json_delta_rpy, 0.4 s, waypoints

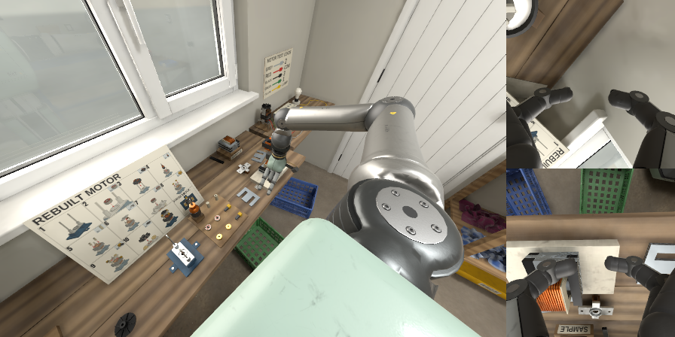R 434 -490 70, 2 -2 -100, -23 97 -2, 29, tips 0 -24 129, 23 102 129, 0 23 130, -23 102 129. L 495 423 259, 59 26 -77, 43 70 57, 39, tips 0 29 129, 23 -102 130, 0 -27 131, -23 -103 129. Base. Head -42 46. Camera 113 -55 682, 51 -47 -72, -67 -74 0

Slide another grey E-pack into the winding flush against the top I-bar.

{"right": {"position": {"x": 11.0, "y": 37.7, "z": 13.0}, "rotation": {"roll": -7.2, "pitch": -4.7, "yaw": 23.6}, "grip": 0.30, "thumb": {"thumb_x": 0.0, "thumb_y": -4.2, "thumb_z": -0.1}, "index": {"index_x": 0.0, "index_y": 0.1, "index_z": -0.1}, "middle": {"middle_x": 0.0, "middle_y": 4.3, "middle_z": -0.1}, "ring": {"ring_x": 0.0, "ring_y": 0.7, "ring_z": -0.9}}, "left": {"position": {"x": 0.3, "y": 0.5, "z": -0.3}, "rotation": {"roll": -0.1, "pitch": 0.0, "yaw": 0.0}, "thumb": {"thumb_x": 0.0, "thumb_y": -0.2, "thumb_z": 0.0}, "index": {"index_x": 0.0, "index_y": 0.3, "index_z": 0.3}, "middle": {"middle_x": 0.0, "middle_y": -0.8, "middle_z": 0.3}, "ring": {"ring_x": 0.0, "ring_y": -0.1, "ring_z": -0.1}}, "base": {"forward": 0.1, "left": 0.1, "turn_left": 0.0}}
